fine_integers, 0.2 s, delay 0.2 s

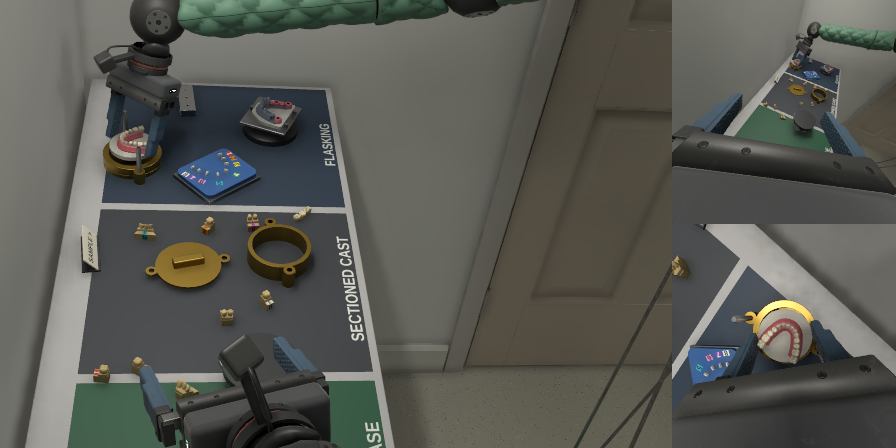R 896 -532 45, 22 27 -94, 78 -63 0, 72. L 783 191 327, 26 -90 -36, -96 -27 -2, 110. Camera 813 713 948, -16 -74 -65, -99 12 11
89601,-53227,4471,-26664,-12728,-4710,7216,78296,19073,32689,17049,-13100,11969,11000

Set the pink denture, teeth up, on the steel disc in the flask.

89539,-52997,4557,-26664,-12731,-4709,6732,78329,19075,32675,17040,-13094,11983,11000
